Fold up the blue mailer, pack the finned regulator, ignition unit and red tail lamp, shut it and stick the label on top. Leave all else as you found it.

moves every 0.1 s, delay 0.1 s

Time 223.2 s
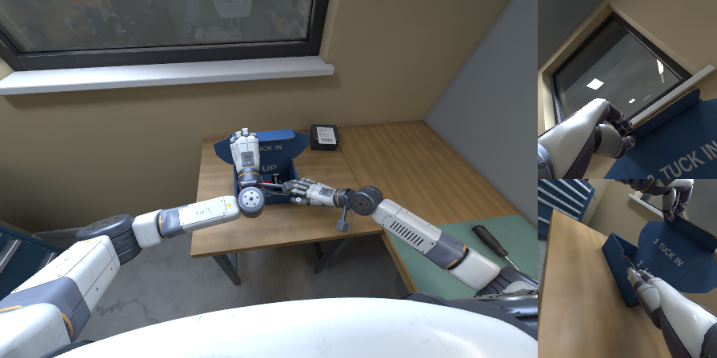C552 R534658338478596516420473553030t555604575i527644597m504653602r482645598l460623585e619608258 L484604366487534593505594467000t515461624i522448626m504447624r487448622l473450609e413608286 E493552

Rl501500500 L499533515514500502500m501504499l499499500
Rl500499501 L500526513508500502500
Ri502493507
Rl500500501 L501512503t501482493m500508496r501507497
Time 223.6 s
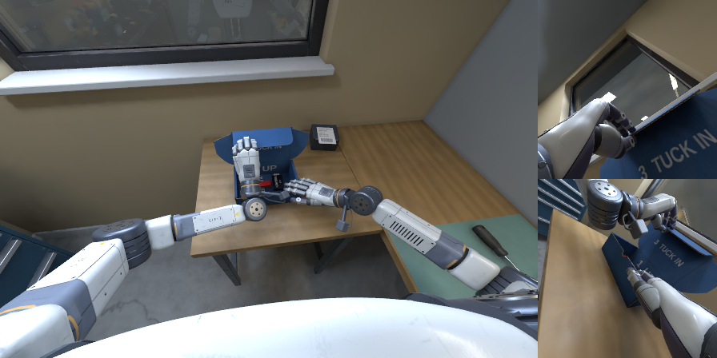C552 R534658338478596516420473553030t555604575i527644597m504653602r482644598l460623585e619608258 L484612370485512598502599488002t516461624i523445626m505444625r487446623l473449609e418611286 E493552

Rl500501500
Rl500500501
Rr499496504l500500499
Ri502495506 L501509501t501491497i498508497m500505498r501504498
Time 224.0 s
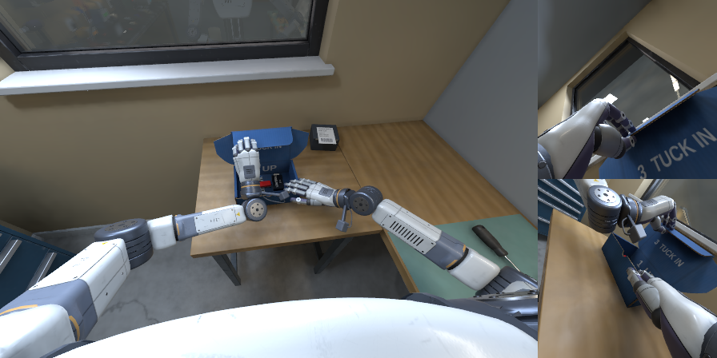C552 R534658338478596516420473553029t555604575i527643597m504653602r482644598l460623585e619608259 L484612370485511598501599490002t516461624i523445627m504443625r487446623l473449609e419611286 E493552

Rl500500499 L501506499495501499500t500499500i500501500m500501500r500501500
Rr499497504 L501503497494501499500t500502500i500498500m500498500r500498500l500498500
L502499497494500499500t500504500i501497500m500497500r500496500l500495500
Ri502494506l500501498 L503493490491500498500t500510499i500489498m500490499r500484500l500485500
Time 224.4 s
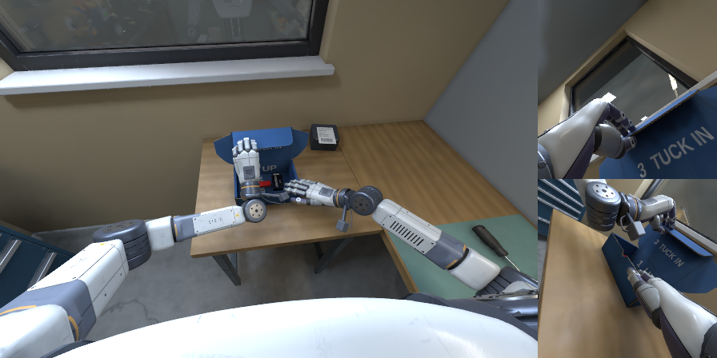C552 R534658338477596516420472553030t555604575i527644596m504653602r483644598l460622587e619608258 L484612369486514598502599486007t516463625i523442627m504442626r486443624l473449609e417611285 E493552

L504487478486500498500t500512500i500483499m500488499r501486498l500483501
Ri502494506r498496504l500501497 L505483470481500497500i499488497m500487499r501490498e486500493
Rl499501497 L505481469479500497500t499504500i498496498m500491499r501498498l500493500e491499496
Ri502495505l499501497 L502482474479500498500i498503500m500497500r500501499e494498499
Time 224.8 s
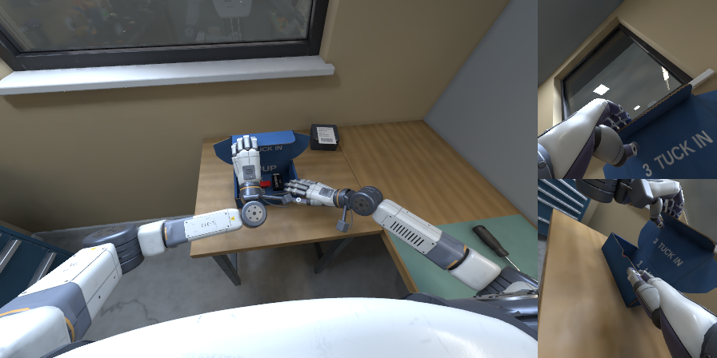C552 R534658338477596516420472553029t555604575i527643598m504653602r483645598l461622587e619608258 L485608361487531594505595470032t516474624i523426625m504428625r487429622l473431610e413612282 E493552

Rl499502496 L499487480479501499500i499504501m500504501r500502500e493497499
R503504499r498497504l499502495 L494494487479503499500m500506501e490495499
R503495499i502495506l499503494 L489499492480504499500i500502500e486493498
R502485499i502496505l500503496 L486503495480504500500e484491499
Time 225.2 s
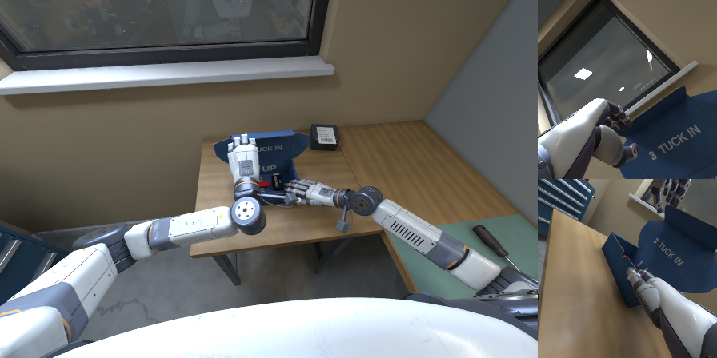C552 R534658337478596516420473553029t555604575i527642597m504653602r482645597l460622586e619608258 L485604351489557582506582443031t515475624i521430625m504428625r487430622l472429609e410610282 E493552

R502476499i501497504r498498503l500502498 L486503495480504500500m500501500e485490500
R491478500501500502500i500498502 L487503494479505500500e485488501
R473490502505499506500i499504496r501502497 L487503494479505500500e485488501
R455502503507498510500i499504495r502500500 L486504495480505500500e487488501
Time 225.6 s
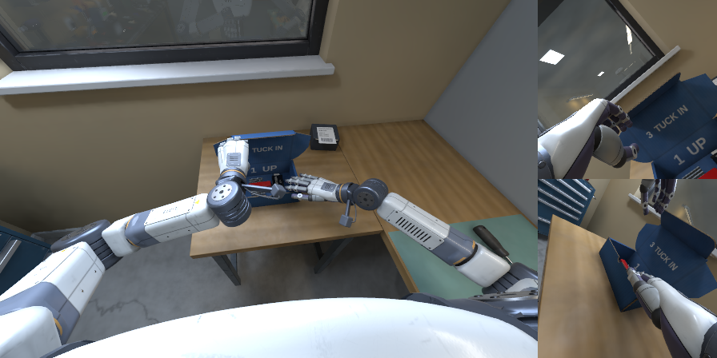C552 R534650337479597514420474554027t555604575i528638603m504653602r480642601l460624584e620606259 L479605348494578563502563422030t515475624i521431625m504430625r487430622l472429609e404606281 E493552

R447507504509498511500i499504495r502500500 L486505495480504499500e487488501
R450509504509498511500r501504495 L486505495479504499500
R459508503508498509500 L486504495479504500500
R474505502505499506500 L487505495479505500500
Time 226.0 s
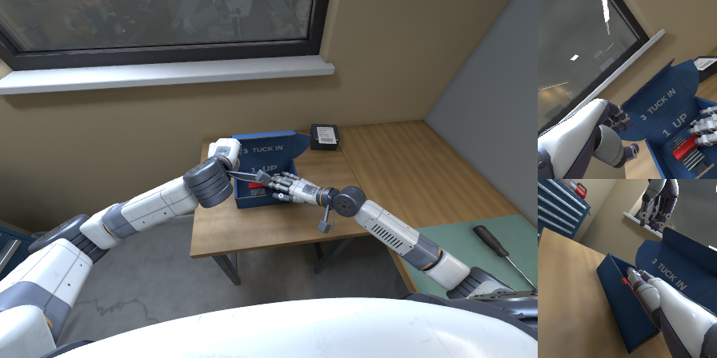C552 R515651338465591524423458548029t555604575i527643597m504653602r483641603l460625583e609617259 L474607345498592539497539408030t515475624i521431625m504430625r487430622l472428609e399601281 E493552

R488502500 L487505496479505500500
R497501500501500501500 L486507495481505500500
Rr500499500 L484508495483506500500
Rr499503496 L479513493490510498500
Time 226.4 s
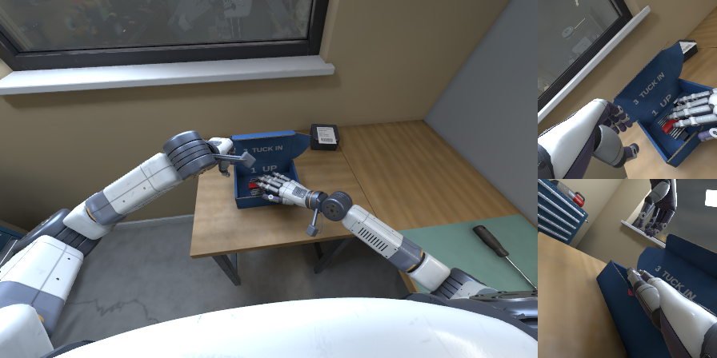C552 R507653339460587528425451545030t555604575i527643597m504653602r483642601l460625583e604621259 L469610342500599512491512401030t515475624i521431625m504430625r487430622l472428609e395597282 E493552

L472519491499514497500
R500501499 L467525488506517496500
R499504499 L465527487509518495500
R500510500r500499500 L465527487509519495500
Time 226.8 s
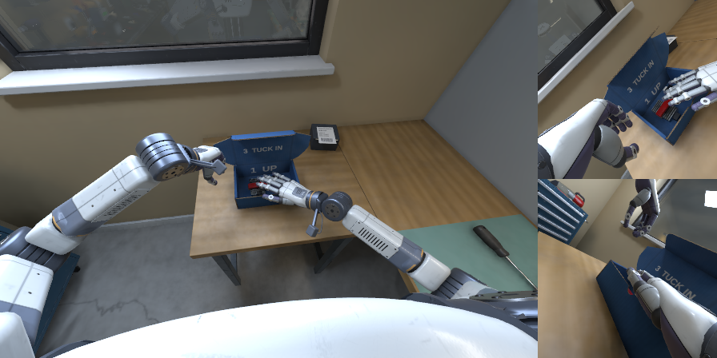C552 R507653339460587528425451545030t555604575i527643597m504653602r482642601l460625583e604621259 L459617338504600506474507404030t515475624i521431625m504430625r487430622l472428609e383596269 E493552

R500518500r500503496 L466526488509519496500e464476446
R501523501 L466527489509519496500
R500525500 L466527489509519495500
R500519500 L468525490508517495500
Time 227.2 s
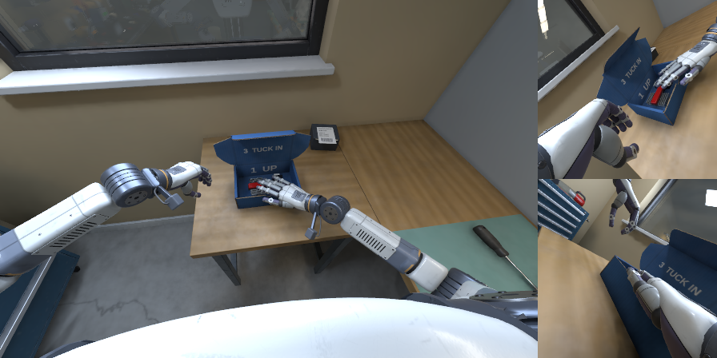C552 R507659339460587528425451545030t555604575i527643597m504653602r483641602l460625583e604621260 L445627334512598516450520416030t515475624i521431625m504430625r487430622l472428609e368588247 E493552

L473520492507514496500e488474482
R501508499 L477518494506512497500e493483489
Rr500499500 L482514497505509497500
Rr500503496 L490509499503506498500
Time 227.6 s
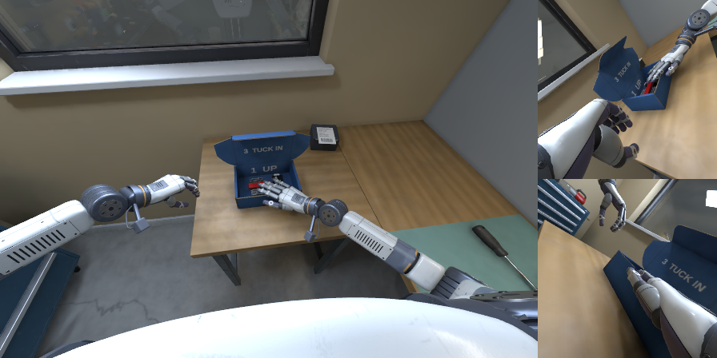C552 R508662340460587529425451544030t555604575i526644596m504653602r483642601l460625583e604621261 L434636330522595523436531430030t515475624i521431625m504430625r487430622l472428609e363579238 E493552

hold
hold
Ri501499501 L501500501
hold
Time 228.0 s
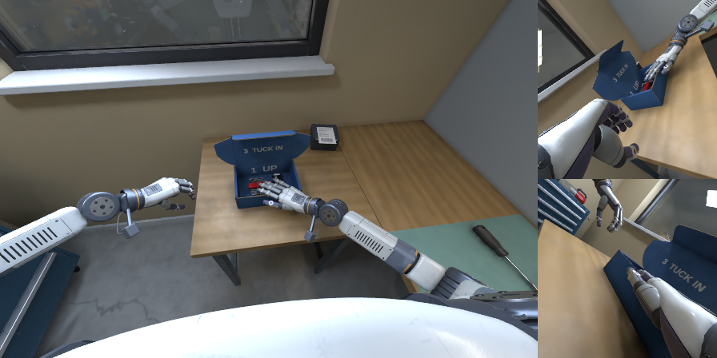C552 R508662340460587529425451544030t555604575i526644596m504653602r483642601l460625583e604621261 L431638330525594524433534435030t515475624i521431625m504430625r487430622l472428609e363578237 E493552

Ri501499502
Lt509496501i500492501m500497501
Lt536479495i502472499m499484505r499491502l499497500
Ri501497503 Lt549460480i504446487m499454501r498472501l496487499
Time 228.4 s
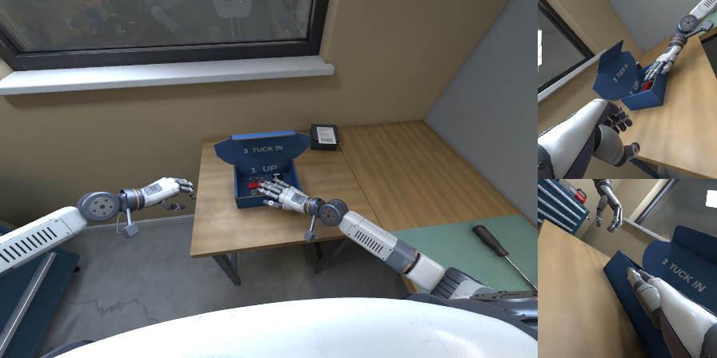C552 R508662340460587529425451544030t555604575i526645595m504653602r483642601l460625583e604621260 L431638330525594524433534435031t522473625i521425626m504428626r487429622l472428609e363578237 E493552

Ri501496504 Lt539445464i504445478m500435487r496444489l491470492
Ri501498502 Lt506442456i503459475m501444478r497446481l490458481
Lt489459467i502481484m501469481r497459476l493466480
Ri501500500 Lt489481484i501492492m501488489
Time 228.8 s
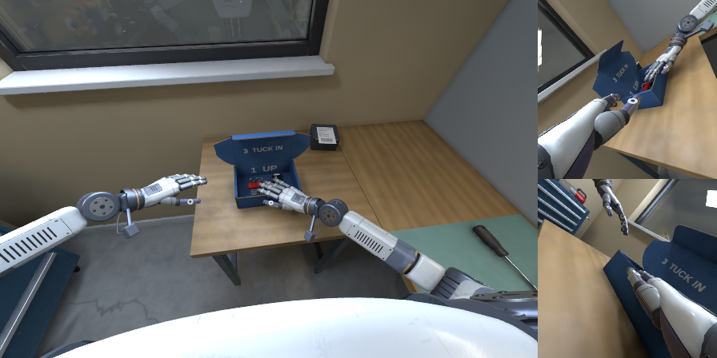C552 R508662340460587529425451544029t555604575i526643598m504653602r483642601l460625583e604621260 L431638330525594524433534435034t567408583i526362602m504358613r483369610l462389597e363578237 E493552

Rr500499500 Lt494493494i501497496m500493493r499492492l499494493
Ri502500500r499503496 L500501503t496498500m500494494
L497505519500501500500t497498500i500499499r500499499l499498498
L494509541500504500500t498500502
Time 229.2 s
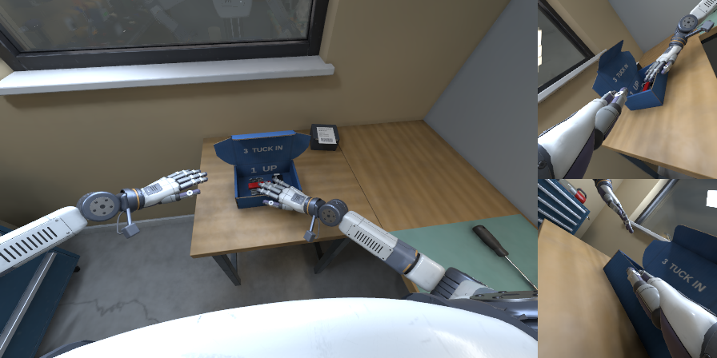C552 R508662340461587529425451544030t555604575i527643597m504653602r483641603l460625583e604621260 L431638330525594524433534435029t556396573i527357597m504347603r482356598l460378586e363578237 E493552

L492511556500505500500t500500501m500498498
Rr500503496 L493511561500506500500t501501500l500500499
L498509559500505500500l500499498
L506506558500504500500t499500500l500500499e531517551
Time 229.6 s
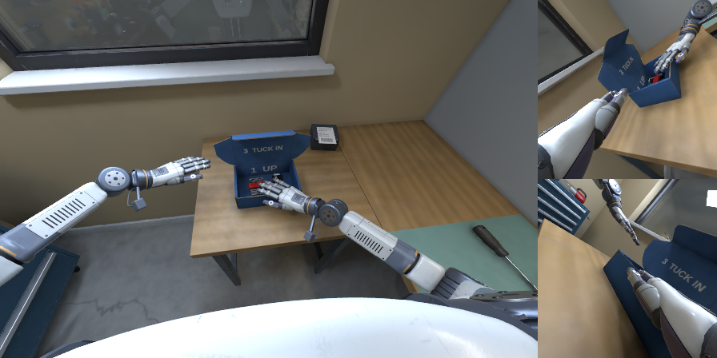C552 R508662340461587529425451544030t555604575i527644597m504653602r483642601l460625583e604621260 L429642351527594522428534440030t556396574i527357597m504346601r482355598l460377585e370590250 E493552

L518502542t499500500
L530501519l500501501
L528502490500499501500
L519500472500498501500
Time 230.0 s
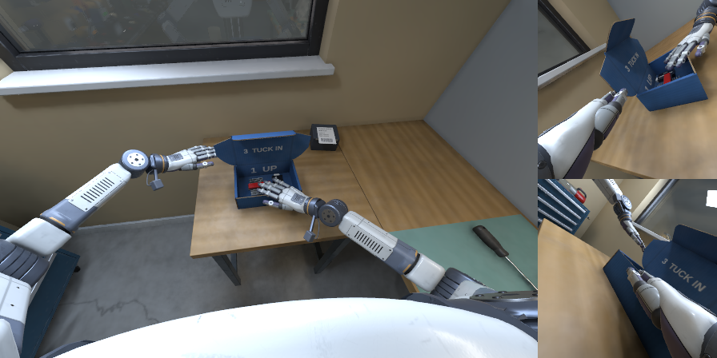C552 R508662340461587529425451544030t555604575i527644597m504653602r483642601l460625583e604621260 L436643364527594521427534441030t555396574i526357597m504346601r482355598l460377585e380595265 E493552

L513501463500498500500
L517500463500498500500t500499500i502500500
L524501468500498500500i503499499
Ri500499500 L530500475500498500500
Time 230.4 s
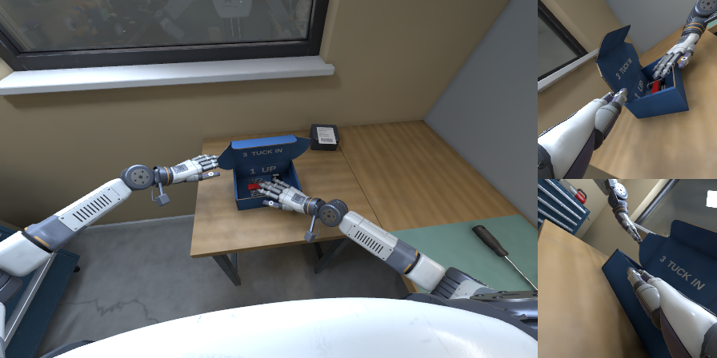C552 R508662340460587529425451544030t555604575i528643597m504653602r483642601l460625583e604621260 L443643351526594522429534439029t556396574i523357598m504346601r482355598l460378585e374593258 E493552

Ri499499500 L535501483500495500500
L540501491500492500500t501501500
Ri499499502 L541501499500488500500i506499499
Ri499499501 L542501505500484501500t500501500i501500500m503500500
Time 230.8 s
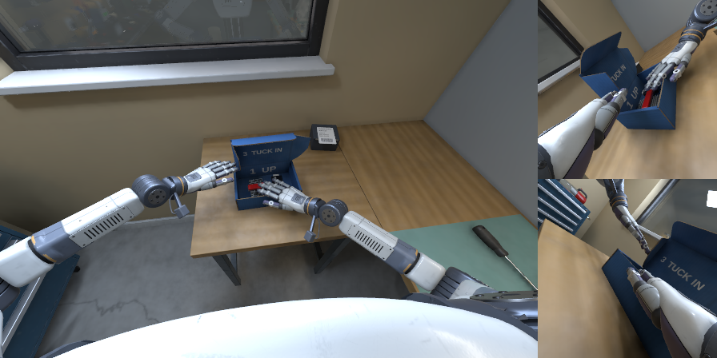C552 R508662340461587529425451544029t555604575i527643597m504653602r483642601l460625583e604621261 L456643344524594524435534432030t556396574i527356596m501346602r482355598l460378585e374594256 E493552

Ri499499502 L538500510500481501500t500500501i499501501m504500499
Ri500501500 L534498514501479501500i498500500m503500499
L529498516500480501500t500499500i499500500
L524498518500480501500
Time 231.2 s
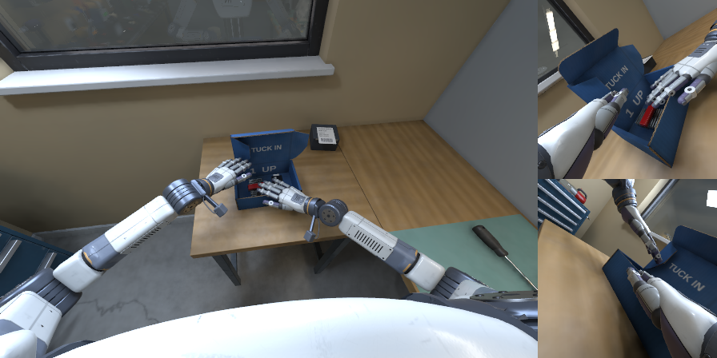C552 R508662340460587529425451544030t555604575i526645596m504653602r483642601l460625583e604621261 L471643348517594530455535418029t556397575i527356596m505350606r482355598l460378585e389612257 E493552

R500507499i500499501 L517499521500482501500m501497495
L512500523500484500500t498499500m501496494
Ri501499501 L505501519500490501500t500501500m500496493r500499499
Lt501500500m499495492
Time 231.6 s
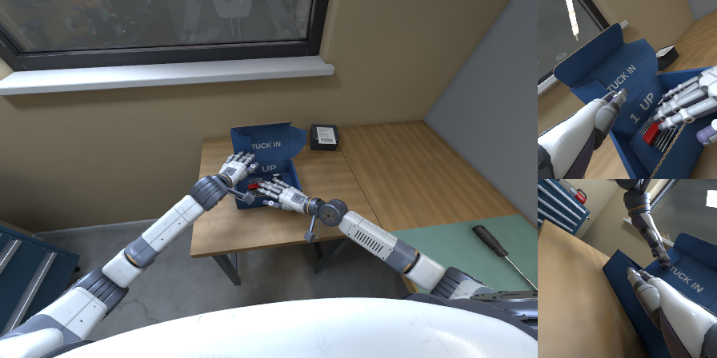C552 R508662340460587529425451544030t555604575i526644596m504653602r483642601l460625583e604621261 L477642355510594533475535410027t555396574i527356597m507351607r482355598l460378585e406623261 E493552

Ri502499501 L496500489499503501500t497499500m497494491
L492499467498509501500t493497500m496493489
Ri502498501 L489499451497513501500t496498500m496493489e459486475
Ri502498501 L489499447496515501500t499500500m497494489
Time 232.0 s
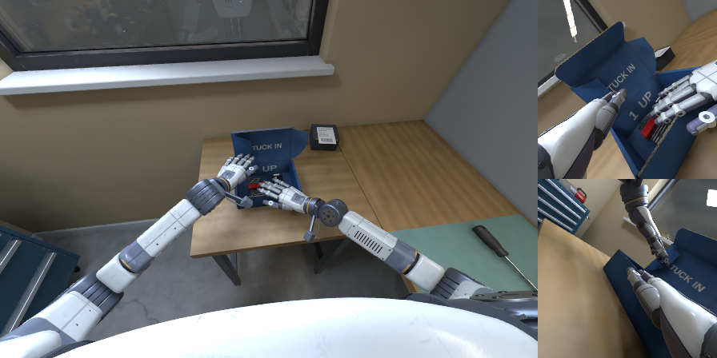C552 R508662340461587529425451544030t555604575i526644596m504653602r483642601l460625583e603621260 L475641348511594532469534411028t553395574i527356597m505346602r482355597l460378585e404622258 E493552

Rm500500499 L486501455496517501500m499495490
Ri502498502 L481503465496518502500t502501500
L476504472496519502500t503501500m501503505
L476504475496520502500m501505509
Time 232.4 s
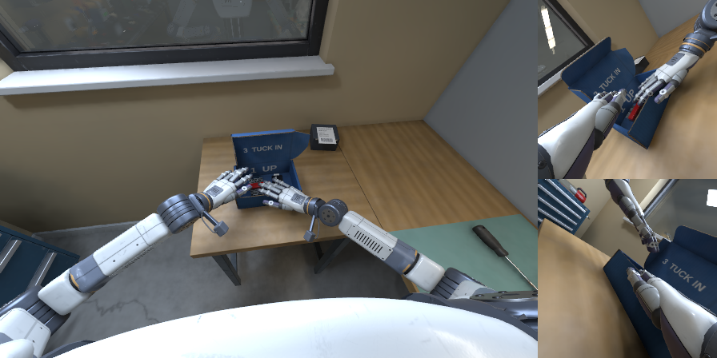C552 R508662340461587529425451544029t555604575i526642598m504653601r483642601l460625583e603621260 L469641331515596525449529419032t553395574i527356597m503341592r482355597l460378585e387613249 E493552

Ri502499501m500500501 L482503483497515501500m501506509
Lm501503504
Ri503500501 L498501499m500501501
hold
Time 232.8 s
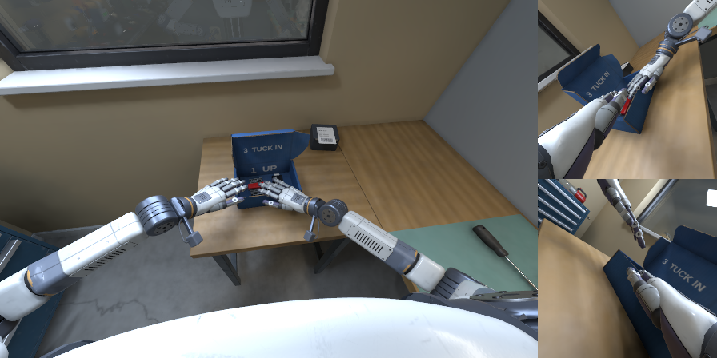C552 R508662340461587529425451545029t555604575i526641598m504653602r483642601l460625583e604621260 L464642324518596520436527428029t555396574i527356597m504347602r482355597l460378585e375601246 E493552

hold
R500492497i503501500
R502479496
R512470497498499500500
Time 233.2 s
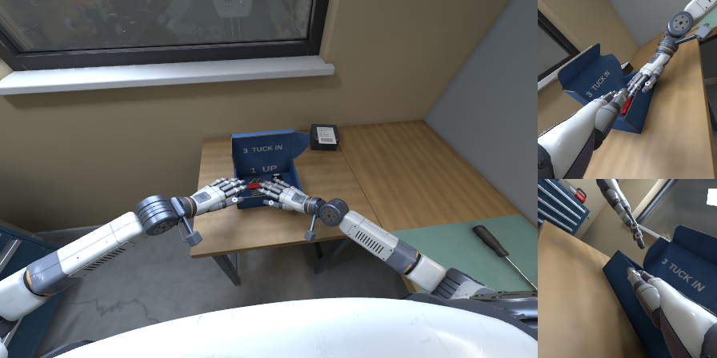C552 R508660339461588528425452545030t555604575i528643597m504653602r483642601l460625583e604621260 L463642324518596519436526428029t555396574i527356597m504347602r482355597l460378585e375601246 E493552

R525471499497498497500i499500499e523481502 L501500500
R540476500496496495500i498501499e533468506 L505502501501500500500
R551480502495495493500i498500499e538459507 L513505504502500499500
R558483504494494492500 L527511510505500496500
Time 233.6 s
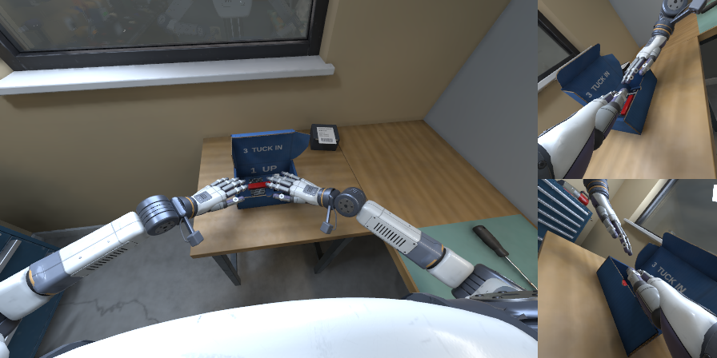C552 R520650338464590523421457544030t555604575i528644596m504653602r483642601l460625583e612614260 L465643325518596520436527428029t555396574i527356597m504347602r482355597l460378585e376601246 E493552

R558485504494494492500 L540516516508500494500
R558486505494494493500 L547520518510501493500
R556487508495495495500 L547520518510501493500
R555492517 L543520516509500494500
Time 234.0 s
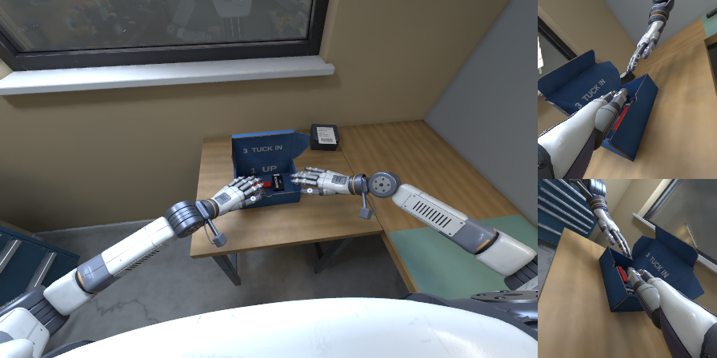C552 R543644340472595514414469540029t555604575i527643597m504653602r483642601l460625583e626597261 L480649331525592530438539432029t555396574i527356597m504347602r482355597l460378585e386613248 E493552

R551497526500500501500r500499500 L535520513507500495500
R546500534501501503500r500503496 L521521508505500497500
R540500540501501503500 L508524503
R523500548501500502500 L500524501
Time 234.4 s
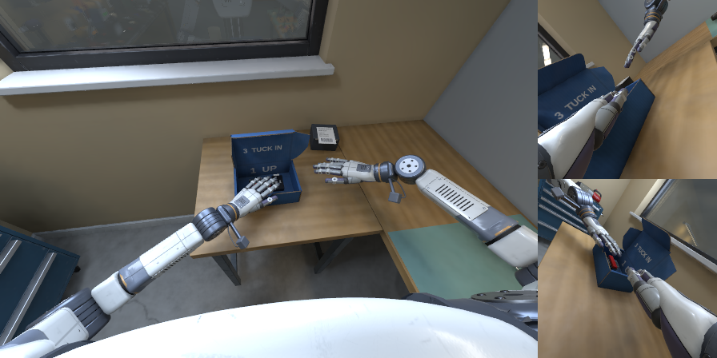C552 R563642351471595513414468540029t555604575i527643597m504653602r483641603l460625583e627593262 L492657336531587538440548436029t555396574i527356597m504347602r482355597l460378585e400624249 E493552

R506501555501499501500 L499522500
R490502559501498501500 L499514500
R481502557500497500500 Li500501501
R469503543 Li501502503
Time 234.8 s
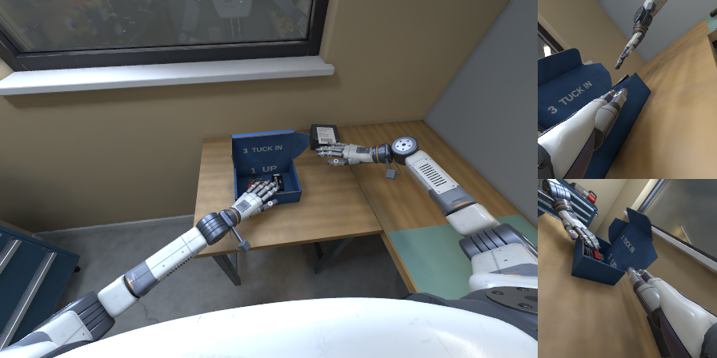C552 R564643372468594514414465537029t555604575i527643597m504653602r483642601l460625583e616601278 L493662337531587539441550437031t555396574i526354594m504347602r482355597l460378585e402625248 E493552

R463502525500499499500 L499508499i501503504
R473502496e499503498 Li501505505
R488500473501502500500 Li503506507
R496500458i504503497
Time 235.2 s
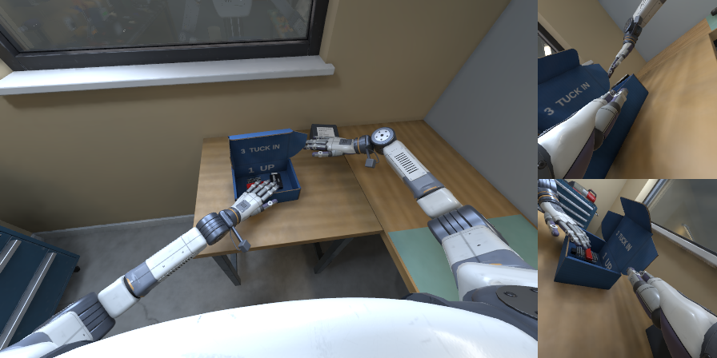C552 R554643379468594513413466537028t555604575i523640599m504653602r483642601l460625583e606603289 L493662337531587539441550437030t555396574i524354594m504347602r482355597l460378585e403626247 E493552

R495500456500502500500 Li504504505
R488500460500501500500i500501500m503501499 Li504505506
R479502465500502500500 Li504505506
R470501473500505500500m505502498 Li504506506
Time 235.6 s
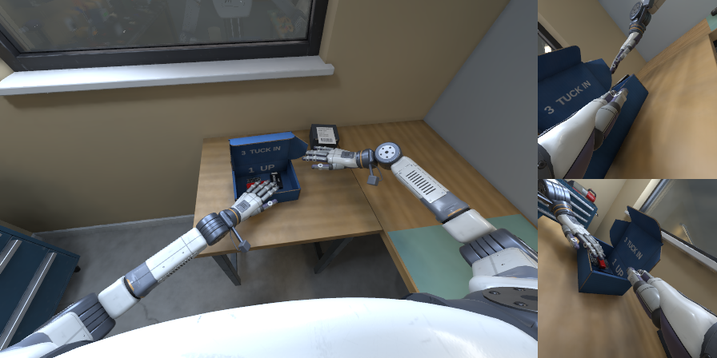C552 R550643363469594514415466540030t555604575i527644596m501652603r483642601l460625583e616602275 L492662337531587539441550437030t555396574i526355594m504347602r482355597l460378585e403626247 E493552

R464501480500509499500 Li503506507
R461500488500514499500m506502497
R459500493500517500500m507502497 Li503505506
R459499498500519501500 Li503506507
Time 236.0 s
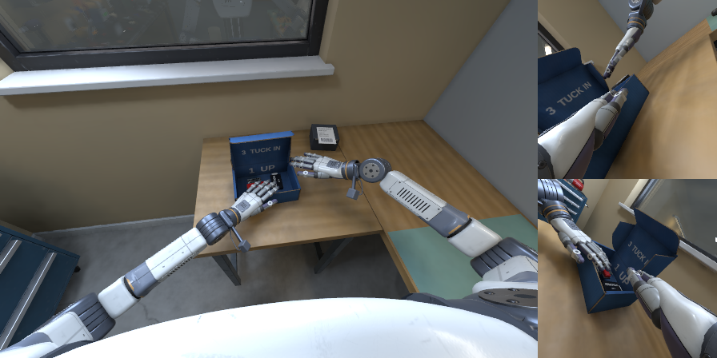C552 R537643355472594519422467553030t555604575i527644597m503653602r483642601l460625583e619602270 L492662337531586539441550437030t555396574i527355595m504347602r482355597l460378585e403626247 E493552

R462499502501519500500
R467498507501520500500r500499500 Li503507507
R473497511500519500500r499503496 Li503507508
R479498516500518500500m500501499
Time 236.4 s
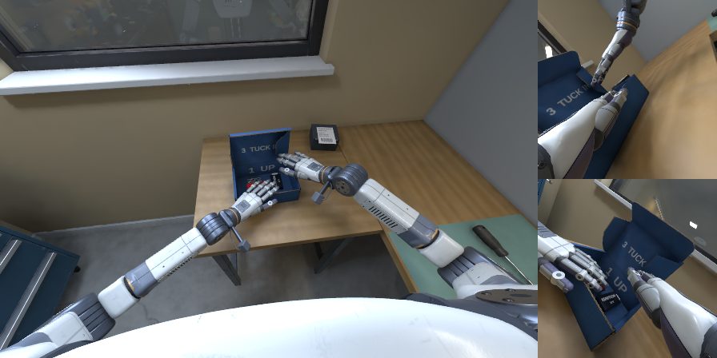C552 R523642356477594526439465571030t555604575i527644597m507654601r483640603l460625583e609614269 L493662337532586539441550437029t555396574i527357596m504347602r482355597l460378585e403626247 E493552

R486499520500515499500m499501499
R493501515500509499500 Li503507508
R499501505m498500500r500503496
R510500484499495499500m497500500
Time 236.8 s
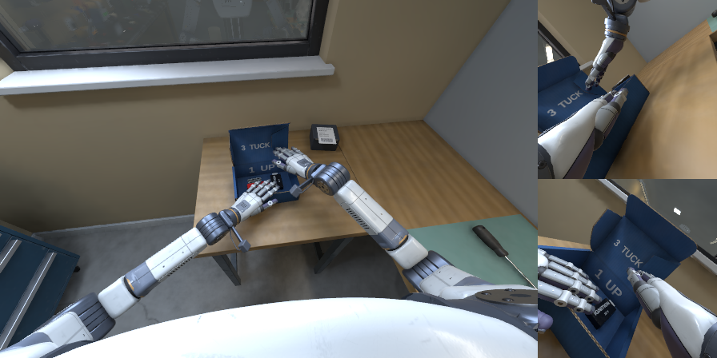C552 R518642361482594529452466580030t555604575i527644597m509654601r482642601l460625583e595623270 L493662337532586539442551437030t555396574i527355595m504347602r482355597l460378585e403626247 E493552

R519499464498489499500 Li503508509
R525498453498486498500m496500500
R527499456498485498500m497500500 Li502509509
R532499471498482499500
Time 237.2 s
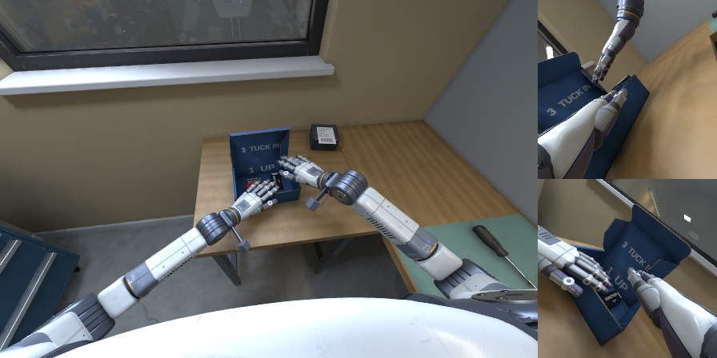C552 R525641348480595526440468573030t555604575i527644597m504654601r483642601l460625583e607618264 L493662337532586540442551437030t555396574i527355596m504347602r482355597l460378585e402626247 E493552

R539499489498480500500m500500501
R543498504498482500500
R543498512499484500500m501499501e523461505
R543497516499484500500e508485501
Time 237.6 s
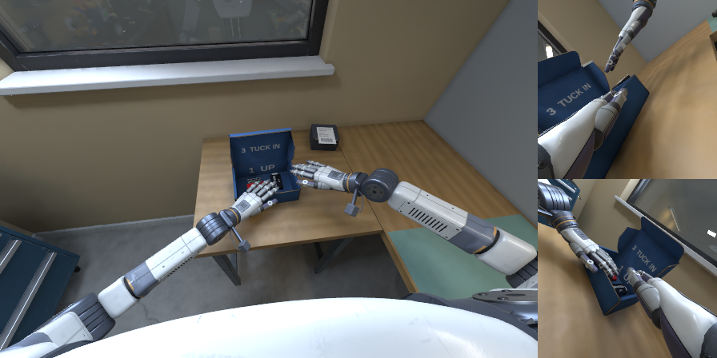C552 R540640343476595519424470557030t555604575i527644597m504654602r483642601l460625583e626596263 L493662337532586539442551437029t555396574i527358598m504347602r482355597l460378585e403626247 E493552

R546495521499482500500
R537495518500485501500
R519497510 Li502506506
R503500502500497500500
